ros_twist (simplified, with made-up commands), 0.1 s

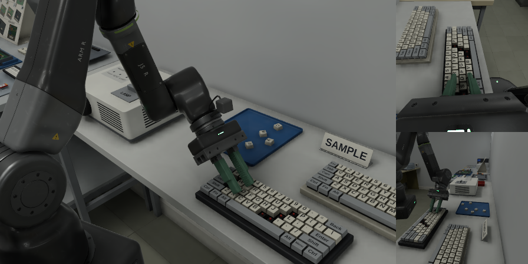R 355 -246 50, -28 -64 -72, -94 32 8, 26. Camera -225 -534 573, 72 46 -52, 49 -87 -10

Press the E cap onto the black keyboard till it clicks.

twist: {linear: {x: 0.000, y: 0.000, z: 0.000}, angular: {x: 0.00, y: 0.00, z: 0.00}}
gripper: {position: 0.026}
